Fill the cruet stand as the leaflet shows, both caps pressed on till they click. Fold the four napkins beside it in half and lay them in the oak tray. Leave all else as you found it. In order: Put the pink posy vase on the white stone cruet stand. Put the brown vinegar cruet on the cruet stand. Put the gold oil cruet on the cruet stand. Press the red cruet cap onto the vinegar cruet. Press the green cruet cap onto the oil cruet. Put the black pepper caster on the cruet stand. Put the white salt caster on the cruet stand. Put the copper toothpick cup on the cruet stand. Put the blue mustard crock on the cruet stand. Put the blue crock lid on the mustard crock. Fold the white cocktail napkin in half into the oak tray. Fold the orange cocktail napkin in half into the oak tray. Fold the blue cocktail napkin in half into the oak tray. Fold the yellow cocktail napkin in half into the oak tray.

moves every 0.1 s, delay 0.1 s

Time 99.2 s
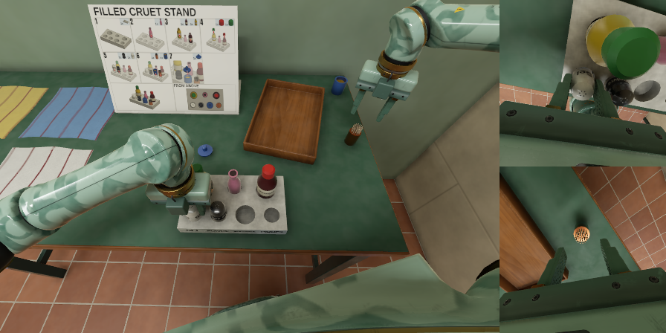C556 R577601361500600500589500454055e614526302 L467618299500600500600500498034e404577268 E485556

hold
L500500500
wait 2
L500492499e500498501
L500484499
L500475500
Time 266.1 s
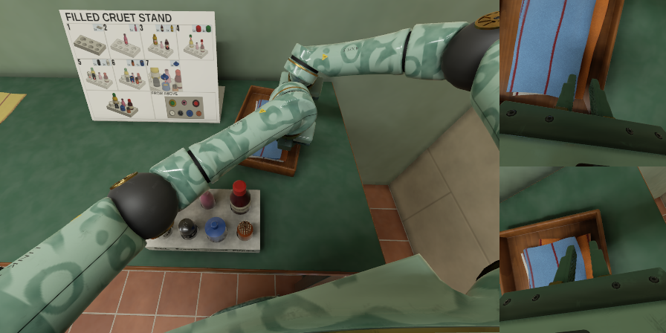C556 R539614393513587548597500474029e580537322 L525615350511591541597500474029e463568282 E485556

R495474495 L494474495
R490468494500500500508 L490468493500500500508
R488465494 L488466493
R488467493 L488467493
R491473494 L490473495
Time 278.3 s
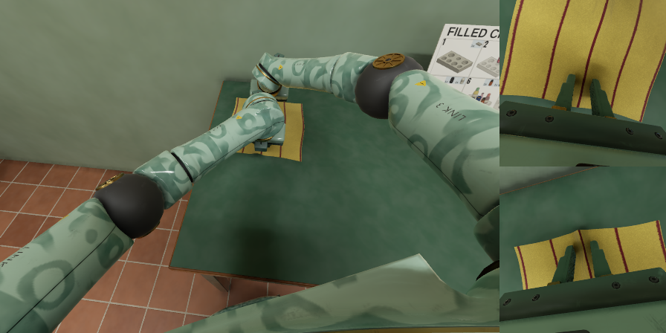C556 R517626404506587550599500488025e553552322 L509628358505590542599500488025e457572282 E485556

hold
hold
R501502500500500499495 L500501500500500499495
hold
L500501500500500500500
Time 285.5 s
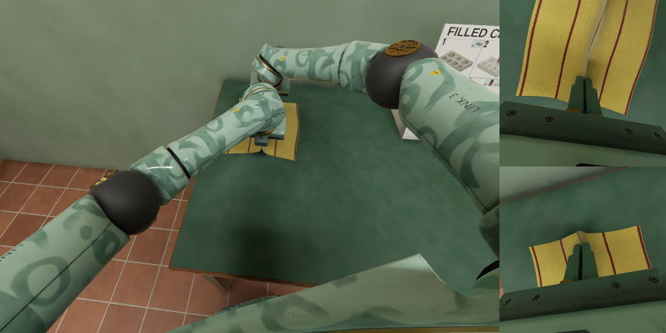C556 R517620403506587550599500488002e556547323 L509622358505591542599500487002e456571283 E485556

R500479499 L500479498e496492505
R500477498 L500478498
R499476497 L499477498
R499476498 L499477498
R500476498 L499476498
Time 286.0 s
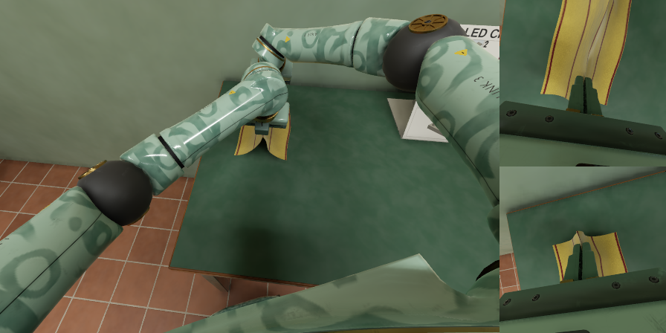C556 R517607402506587550599500488002e560538324 L509609357506591542599500487002e453567285 E485556

R500477498 L500477498
R499477498 L500477498
R499477498 L500477498
R500482498 L499482499
R500487498 L500487499
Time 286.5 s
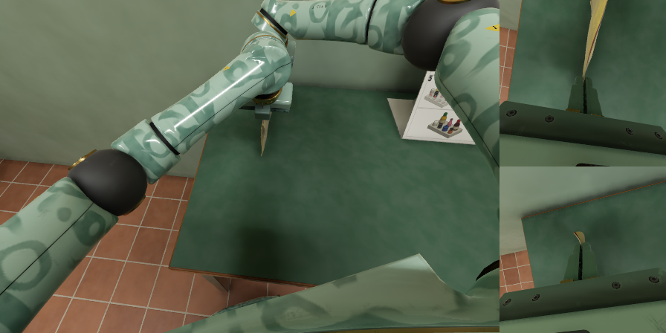C556 R517596402506587550599501488002e562532324 L509597357506591542599500487002e453563287 E485556

R500493499 L500493499
hold
hold
hold
hold
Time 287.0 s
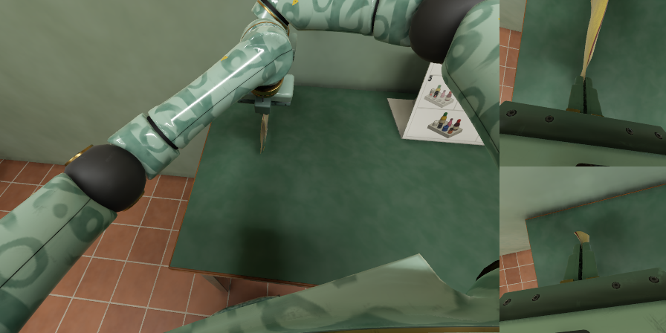C556 R517592401506587550599500488002e563530324 L509594357505591542599500487002e453562287 E485556

hold
hold
hold
hold
R497494496 L496494497
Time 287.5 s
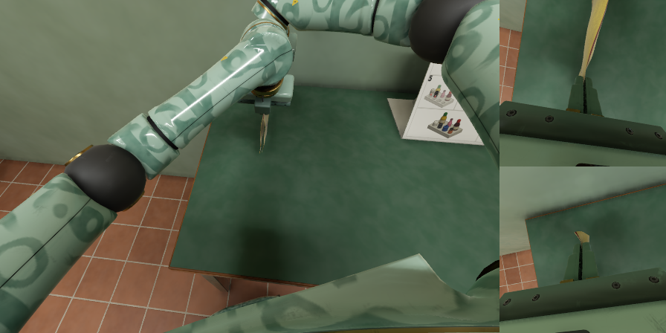C556 R517592401506587550599500488002e563530324 L509594357505591542599500487002e453562287 E485556

R494487493500501499500 L492487494500501500500
R490480490500502499500 L487480490500502500500e483497503
R486475487500503500500 L483475487500502500500
R486472485500503500500 L481473486499503500500
R486472485500503500500 L482472485499503501500
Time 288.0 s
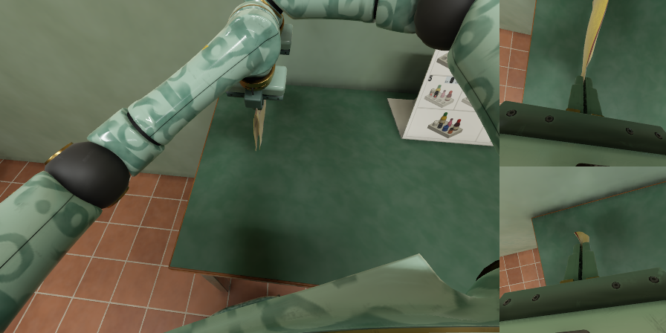C556 R512584397508587549599500485002e562524324 L503586353507590542599500485002e446561288 E485556

R485472485500503500500 L482472485500503501500
R485472486500503500500 L481472486500503500500
R485472485500503500500 L481472486499502500500
R485472485500503500500 L481472486499502500500
R486473486500503500500e491487496 L482472486499503500500e488489502
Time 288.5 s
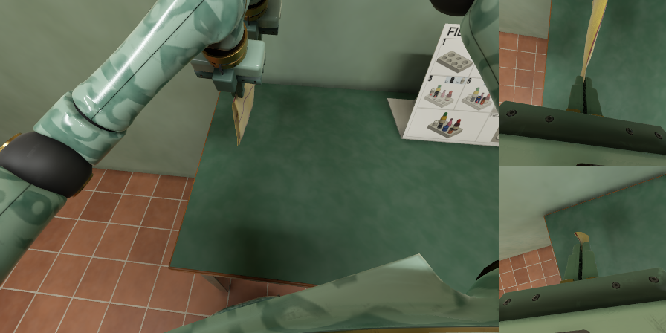C556 R504567388511587549598500479002e556512321 L492569344509590542598500479002e432555290 E485556

R487474486500502500500 L482473486499503500500e479480501
R490479489500502500500 L486478489500502501500
R492485492 L490484492500502501500
R496492495500501500500 L495492495
hold
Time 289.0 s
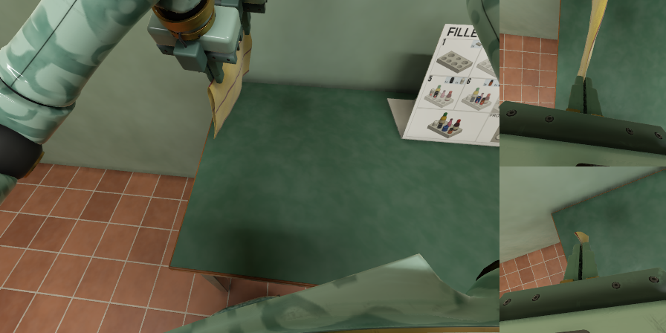C556 R498556382512587549597500475002e553507319 L484558338510591541597500475002e424547290 E485556

hold
hold
hold
B500499500
B499496500
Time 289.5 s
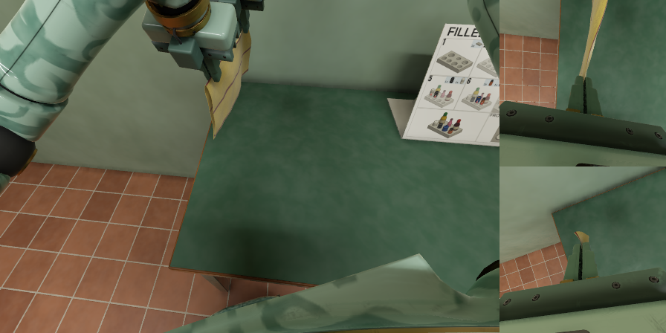C556 R497556382512587549597500475002e552507319 L484558338510591541597500475002e423547290 E485556

B497493499
B496490499
B496487499
B495485499
B494482498
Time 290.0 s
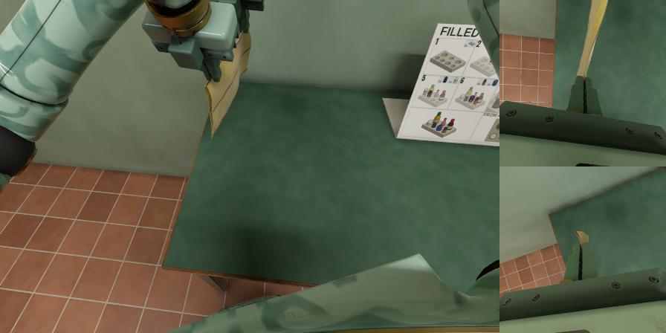C556 R497556382512586549597500475002e553507319 L484558338510591541597500475002e424547290 E485556

B493479498
B492477498
B490474498
B490471497
B489469497
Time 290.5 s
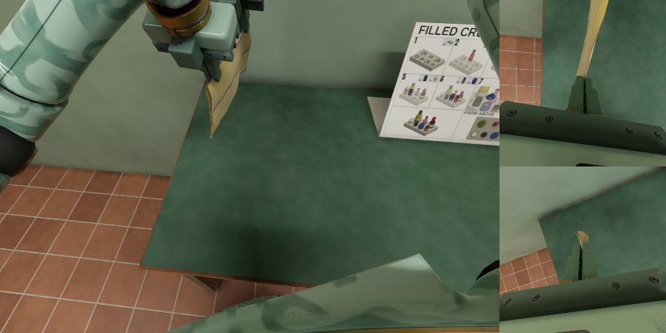C556 R498556382512587549597500475002e553507319 L484558338510591541597500475002e424547290 E485556

B488467497
B487464497
R501499499 B487462497
B487460497
B486459496
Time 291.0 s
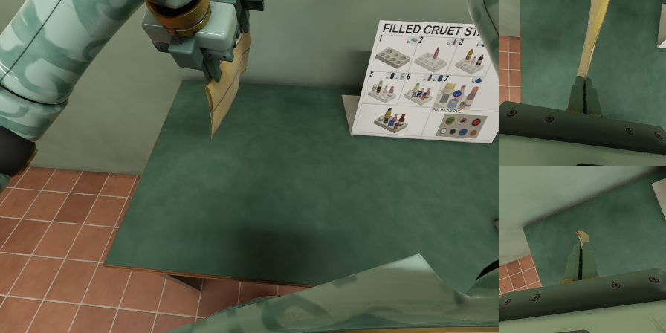C556 R498556382512586549597500475002e555507319 L484558338510591541597500475002e426547290 E485556

B485457496
B484454496
B483453496
B483452495
B483451495
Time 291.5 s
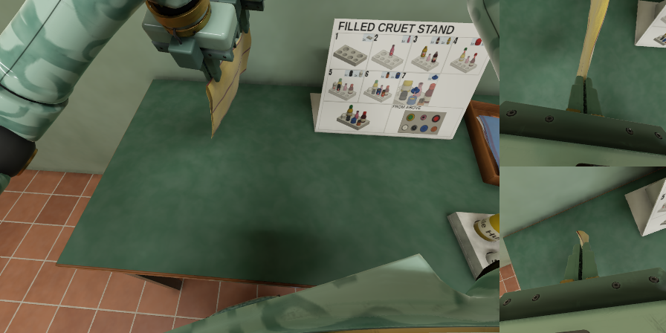C556 R497556382512587549597500475002e552507319 L484558338510591541597500475002e423547290 E485556

B482450496
B482449496
B482448495
B481446495
B481446495
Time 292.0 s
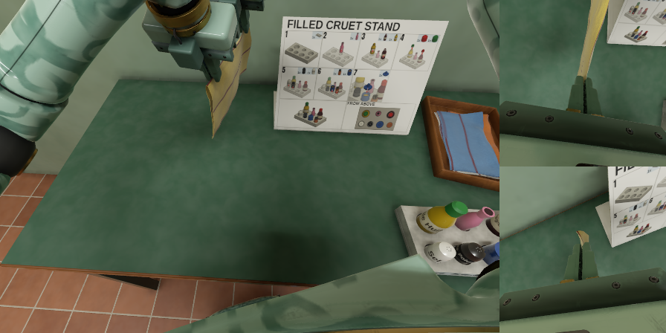C556 R497556382512587549597500475002e556507319 L484558338510591541597500475002e427547290 E485556

B481447495
B481446495
B482447496
B482446496
B481446495
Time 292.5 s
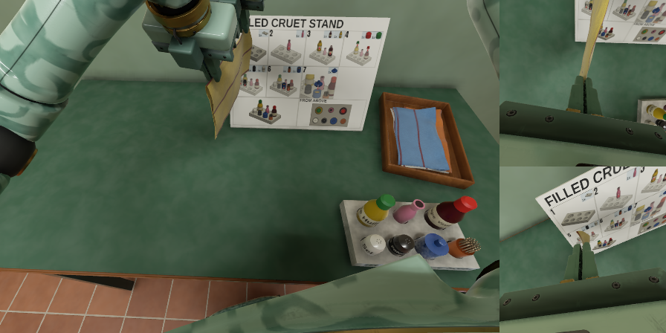C556 R497556382512587549597500475002e556507319 L484558338510591541597500475002e427547290 E485556

B481447495
B482448495
B482448496
B482449496
B482451495
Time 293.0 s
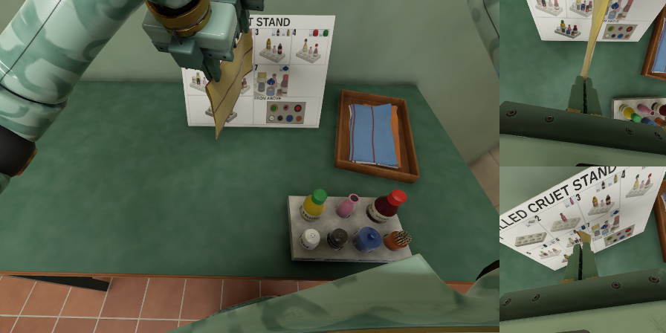C556 R497556382512587549597500475002e556507319 L484558338510591541597500475002e426547289 E485556

B483452495
B484453496
B484454496
B484456496
B485457496
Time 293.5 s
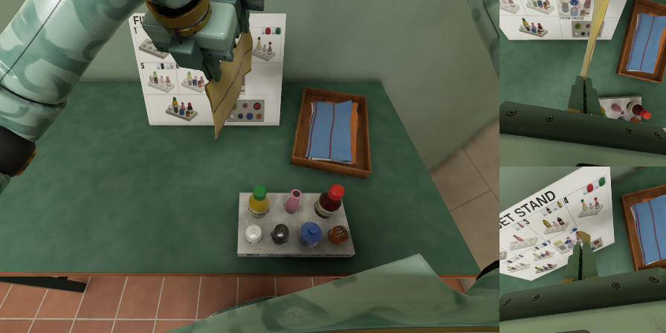C556 R497556382512587549597500475002e552507319 L484558338510591541597500475002e423547289 E485556

B486459497
B487462497
B488464497
B488466497
B489468497
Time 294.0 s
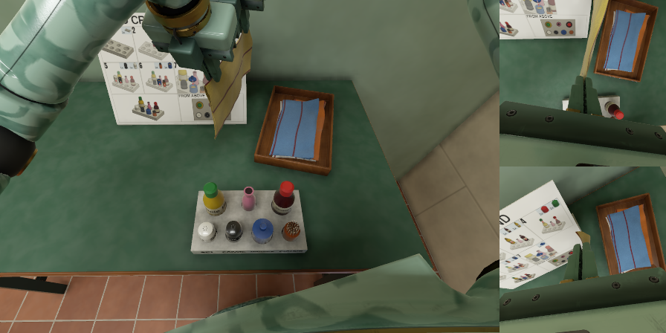C556 R497556382512587549597500475002e555507319 L484558338510591541597500475002e426547289 E485556

B490471497
B490473497
B491476498
B493478498
B494482498
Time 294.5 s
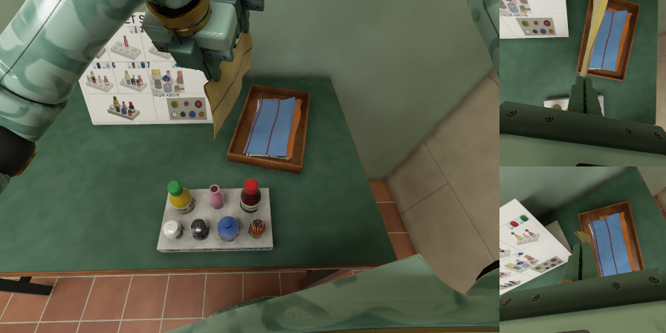C556 R497556382512587549597500475002e552507319 L484558338510591541597500475002e423547290 E485556

B494484499
B495487499
B497490499
B498492499
B498495500
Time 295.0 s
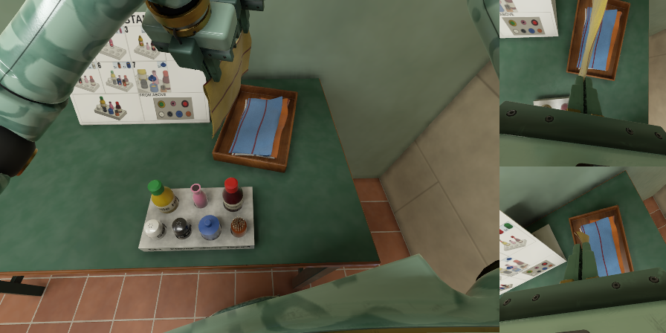C556 R497556382512586549597500475002e552507319 L484557338510591541597501475002e423547290 E485556

hold
hold
hold
hold
hold
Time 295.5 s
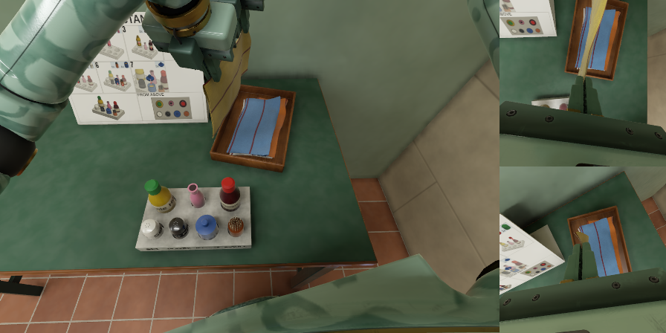C556 R497556382512586549597500475002e553507319 L484558338510591541597500475002e424547290 E485556

hold
hold
hold
hold
hold
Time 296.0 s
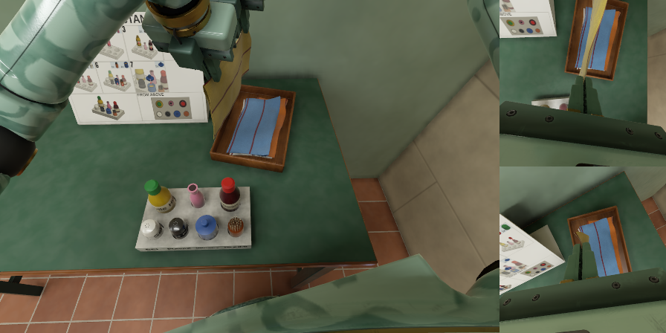C556 R497556382512587549597500475002e552507319 L484558338510591541597500475002e423547290 E485556

hold
hold
hold
hold
hold
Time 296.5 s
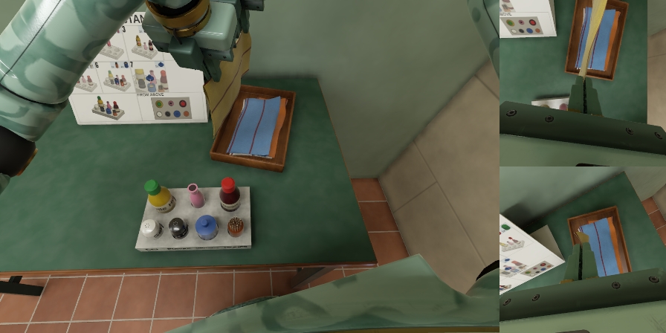C556 R497556382512587549597500475002e552507319 L484558338510591541597500475002e423547290 E485556

hold
hold
hold
R500503505 L500503505
R499508511 L500508511
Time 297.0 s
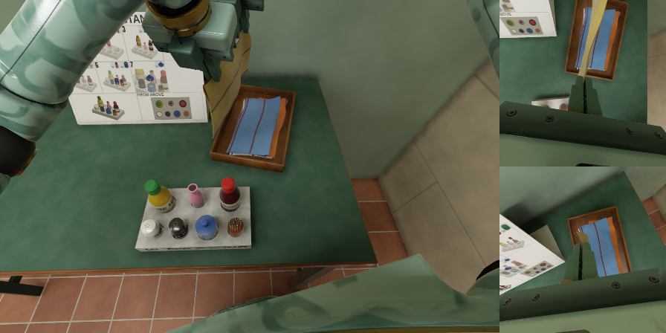C556 R497556382512587549597500475002e552507319 L484558338510591541597500475002e423547290 E485556

R498514519500499500500 L500513519500499500500
R498517525 L499516525
R498519528501499500500 L500518527501499500500
R498519528502498500500 L500519527501499500500
R498519526 L499519526501499500500e517513499
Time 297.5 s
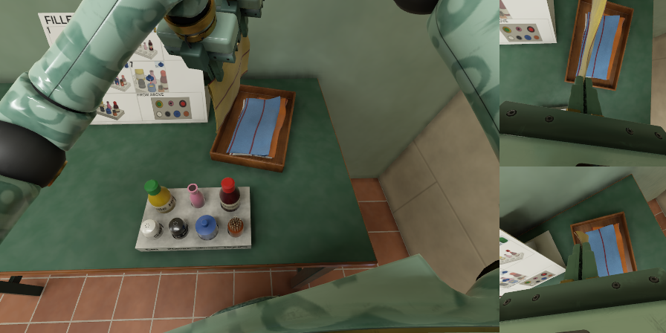C556 R497564394512586549597500476002e545515321 L484565349510591540597500476002e430553290 E485556

R498520523501499500500 L500520523501499500500
R498523516501499499500 L500523515501499500500
R499526508 L500526508
R500528502502500500500 L500528503
R500527500 L500526500
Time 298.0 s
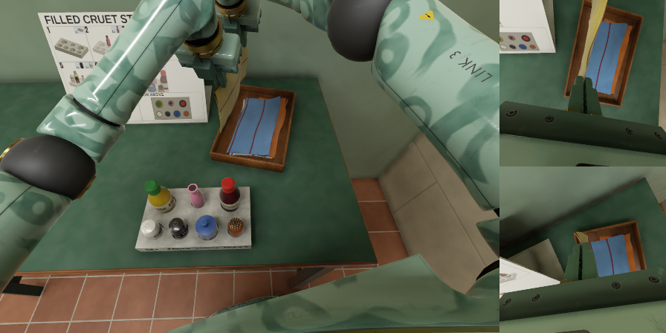C556 R496577404512586550598499478002e534528320 L484578360509591541598500478002e436560288 E485556

R500521500 L501521499
R499514499 L500515499
R499507498 L500507499
R500501499
L500499499
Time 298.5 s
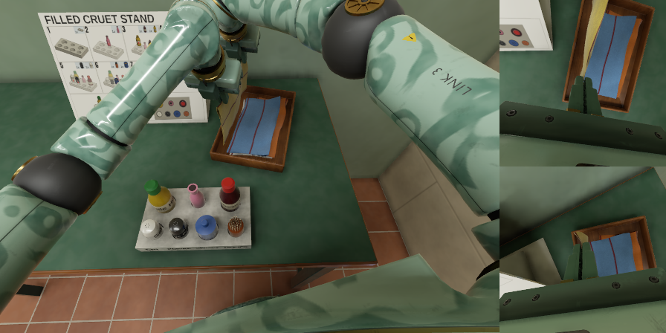C556 R496587404512585551598500478002e534533320 L484588360509591541598500478002e435565286 E485556

hold
hold
hold
hold
hold
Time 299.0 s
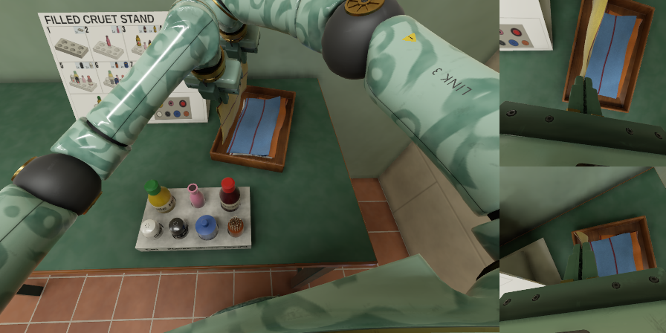C556 R496587405512585551598500478002e534533320 L484588360509591541598500478002e435565286 E485556

hold
hold
R500504500 L500504499
R500509499 L500509499
R500514499 L500514500
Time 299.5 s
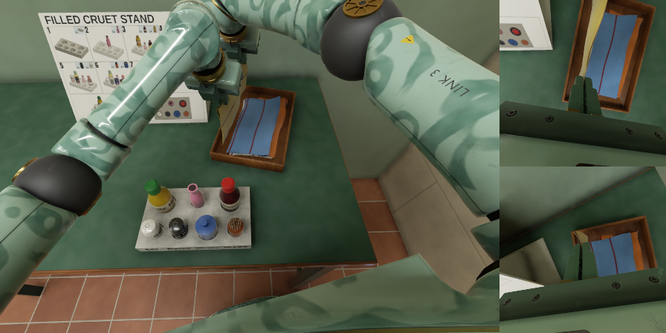C556 R496589405512585551598500478002e534534320 L484590360509591541598500478002e435566286 E485556

R502517499 L501517499
R504516499 L504516498
R507514498 L507513498
R509511497 L509511497
R510509497 L511510497
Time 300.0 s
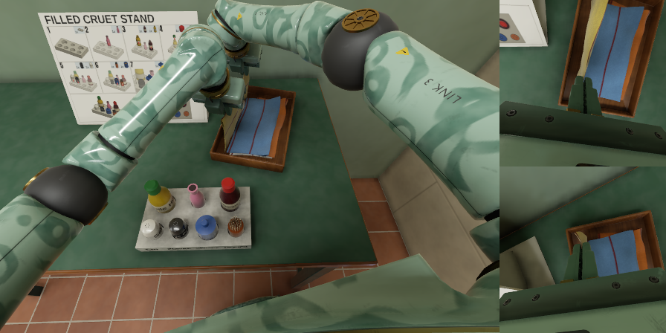C556 R498598404512585551597500478002e537538321 L486599359509591541598500478002e437570284 E485556

R511509497 L511510497
R512510497 L512510497
R512511497 L512510497
R512510497 L512510496
R512510496 L512511496
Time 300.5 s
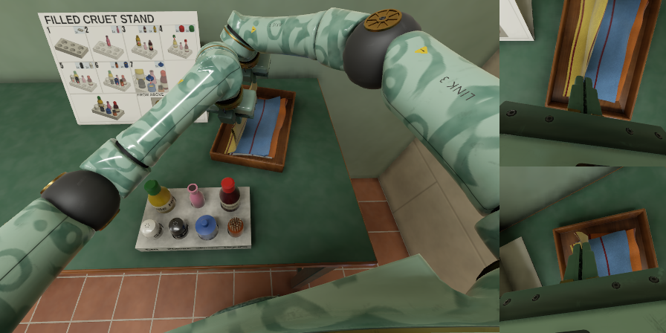C556 R504603403512585551597500478002e544539323 L492604358509591541598500478002e440572283 E485556

R512511496499500500500 L512511496
R512511497 L512510497
R513511497 L512510497
R512510497 L513511496
R512510497 L512511496
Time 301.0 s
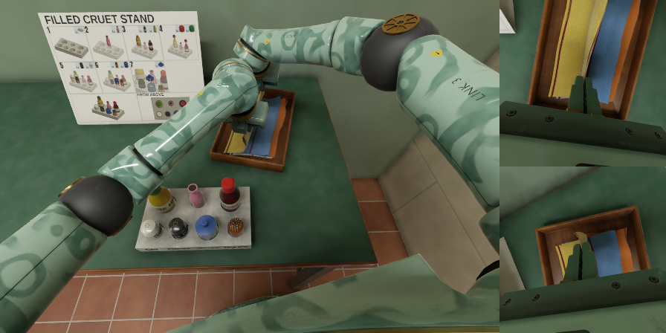C556 R511609401512585551597500478002e551540324 L499611357509591541598500478002e445574282 E485556

R512510496 L512510497
R512510497499500500500 L512510497
R511510497 L511509497
R510509497 L510508497
R509508497 L509508497
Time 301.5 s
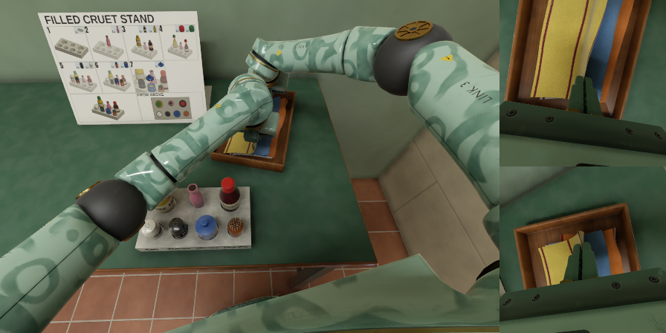C556 R517615400512586550597499478002e557542324 L505616355509591541598500478002e450575281 E485556

R509507497499500501500 L509508497
R509507497 L509508497
R508507498 L509507498
R507506498 L507506498
R505504498 L505504498
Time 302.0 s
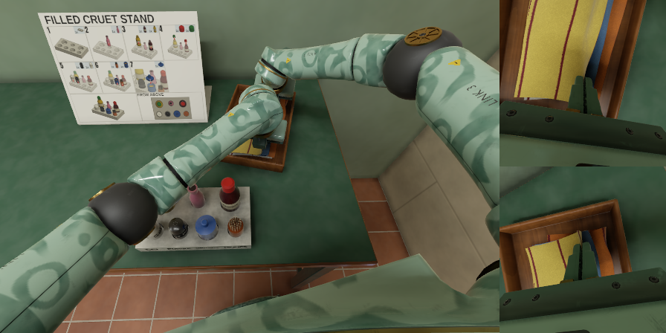C556 R522620399511586549598500478002e561544324 L510621354509591541598500478002e454575280 E485556

R503502499
hold
hold
hold
R500499500500500500520 L500499499500500500520
hold
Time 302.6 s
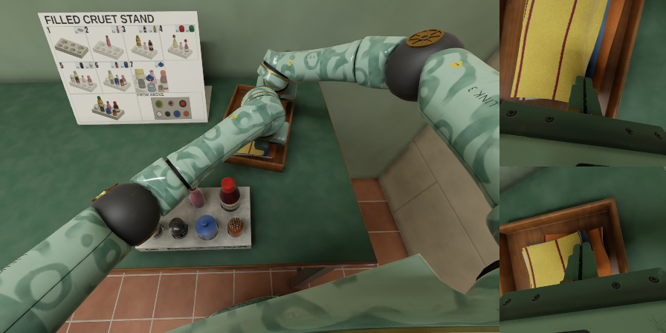C556 R523621399511586549598500478002e562545324 L511622354509591541598500478002e455576280 E485556

hold
L500500500
hold
hold
R501499499 L502499499
R502499498 L503499499
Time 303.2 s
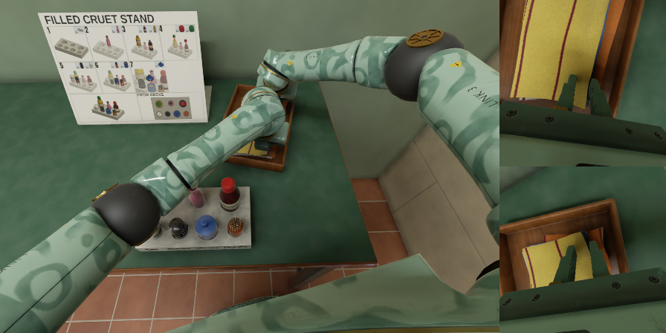C556 R523621399511586549598500478022e562545324 L511622354509591541598500478022e455576280 E485556

R504497498 L504497498
R506496499 L505496498
R506495499 L506495498
R505494498 L505493499
R505492498 L505492499
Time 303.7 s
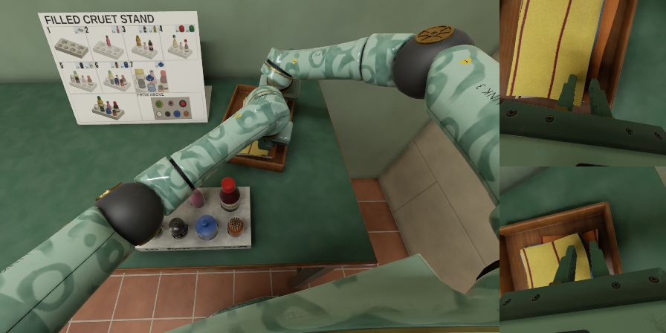C556 R525619398511586549598500478022e565543324 L513621353509591541598500478022e457575280 E485556

R505491498 L505491498
R504489498 L505489498
R505487499500500500514 L505486498500500500515
R504483498 L503484498
R501480497500500500521 L500481497500500500533
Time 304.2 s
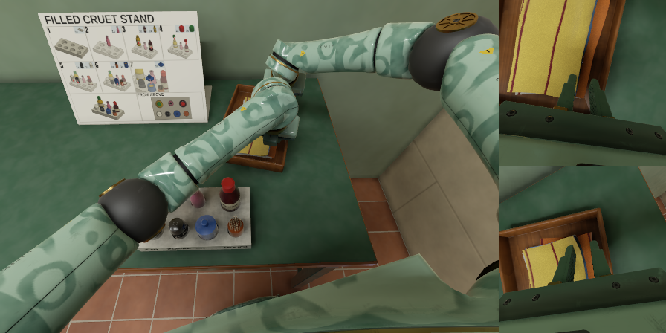C556 R528614397511586549598500478036e569539324 L516615353509591541598500478023e459573281 E485556

R496475495 L496475494
R492470493499500500518 L492470493500500500519e489496504
R490467492e502483499 L490467492e486493507
R489467492 L489468492e484488509
R492473494 L491474494e487489507
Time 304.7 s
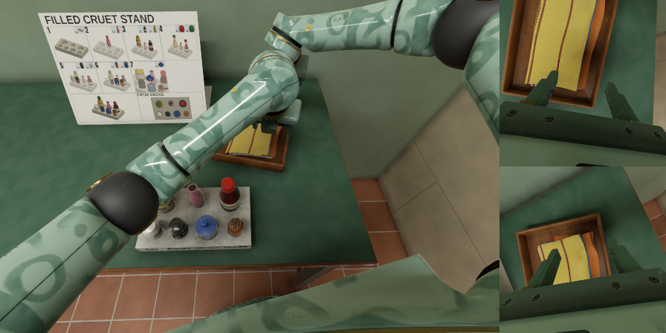C556 R525600394511587549598500478075e572530323 L513601350509591541597500478075e455571283 E485556

R494481496 L494481495
R497491497 L497490497
hold
hold
hold
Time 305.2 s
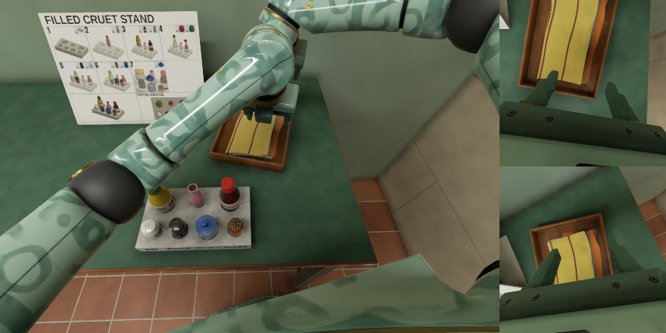C556 R523591392511587548598500478075e571525323 L511592348509591541598500478075e451568285 E485556

R500506502501500500480 L498498498500499500500
R501513505501500500460 L494496496500498500503
R502521509500500500461 L490493495500498500500
R503526512500500500472 L486491493500497500500
R504529512 L485490492500496500500
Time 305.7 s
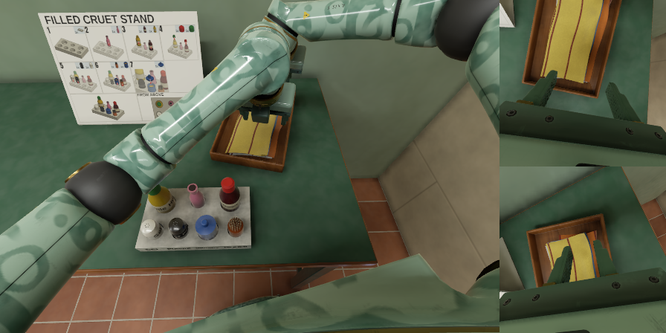C556 R523599396511587549598500478020e569532324 L507590346508591541598500480078e448569285 E485556

R503529511 L484490491500496500503
R503525509 L484489491500497500500
R503521507 L483489491500497500500
R503516505 L484489491500496501500
R503513503 L484489491499496501504
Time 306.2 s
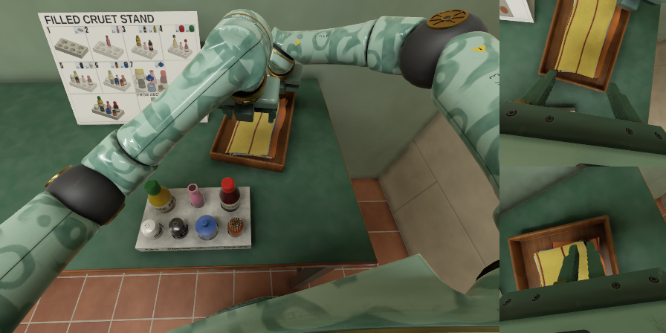C556 R525613401511587549598500478014e564541324 L498585341506590542599500487081e441569285 E485556

R502511502 L484489492499496500500
R502509502 L484490491500496500500e480488504
R503507503 L484490491500496500500e475481505
R503506503 L484489491499497500503e475478505
R503505503 L484489491499497500500e478481503
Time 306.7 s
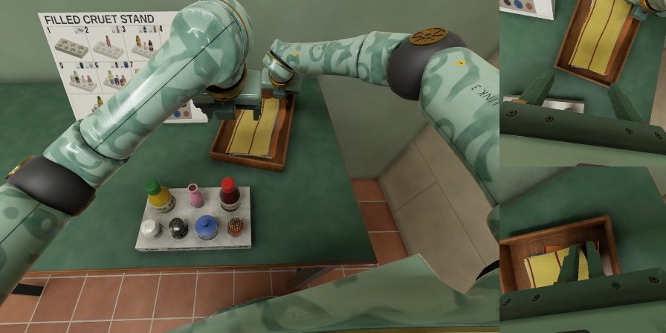C556 R527619403511587549598500478014e562545324 L489579337502591542600500495088e429562287 E485556

R503506502 L484490491500496500500
R502506502 L485490492500496500500
R502505503 L485490492499497500500
R502503503 L488492494499498500500
R502503501 L493495496500498500500
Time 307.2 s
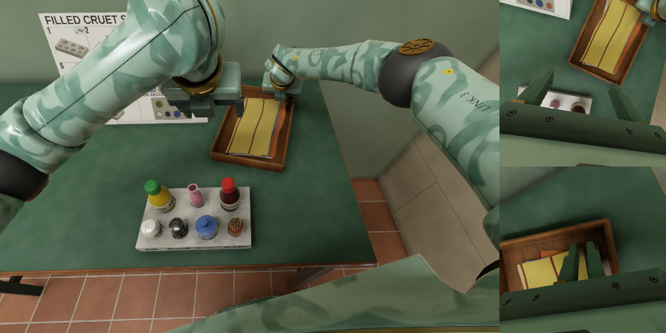C556 R528622405511586549598500478014e560548323 L481573333500591542600500501088e420555287 E485556

L497497498
Le497495501
hold
hold
R500500500
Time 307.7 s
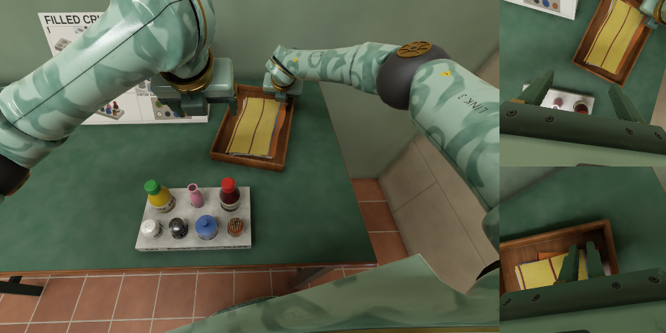C556 R528622405511586549598500478014e561548323 L480572332499591542600500502088e418553287 E485556

R500501500
R500502500 L500500499
R501502500
hold
hold
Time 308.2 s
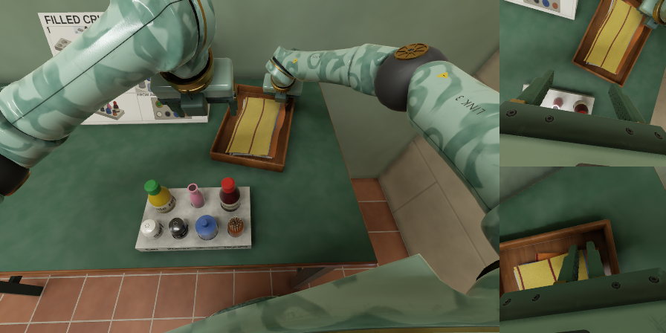C556 R528623405511586549598500478014e560549323 L480572332499591542600500502088e418553287 E485556

hold
R500497500
R500494500
R501491500
R501488499
R500487499
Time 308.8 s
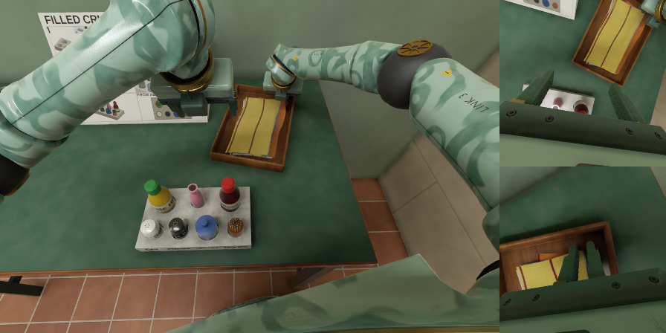C556 R529621405511586549598500478014e562547323 L480572332499591542600500502088e418553287 E485556

R500486499500500500515
R500485496
R500482494500500500536
R500477488
R500472483500500500540
